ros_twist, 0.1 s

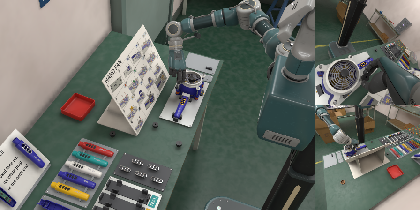R 471 -315 858, -1 -1 -100, -49 87 0, 18, tips 15 30 124, 24 63 125, 7 63 126, -10 41 57, -21 41 52. Base. Camera 183 906 1963, 21 -66 -72, -94 -35 5

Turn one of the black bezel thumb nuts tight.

twist: {linear: {x: -0.002, y: -0.004, z: 0.000}, angular: {x: 0.01, y: -0.03, z: -1.98}}
gripper: {position: 0.003}
thumb: {thumb_x: 0.000, thumb_y: 0.000, thumb_z: 0.000}
index: {index_x: 0.000, index_y: 0.000, index_z: 0.000}
middle: {middle_x: 0.000, middle_y: 0.000, middle_z: 0.000}
ring: {ring_x: 0.000, ring_y: 0.000, ring_z: 0.000}
little: {little_x: 0.000, little_y: 0.000, little_z: 0.000}
cmd_vel: {linear: {x: 0.000, y: 0.000}, angular: {z: 0.00}}
